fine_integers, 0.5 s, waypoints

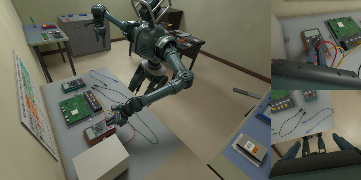R 396 -129 325, 0 0 -100, 0 -100 0, 110. L 603 390 85, 63 -34 -70, -48 -88 0, 10. Base. Camera 745 795 709, -46 -59 -66, -82 57 6
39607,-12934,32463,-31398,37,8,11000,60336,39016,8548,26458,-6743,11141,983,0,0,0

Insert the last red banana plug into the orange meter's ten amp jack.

39606,-12937,32473,-31397,39,5,11000,58710,39274,7699,26462,-6754,11129,0,15,9,-4
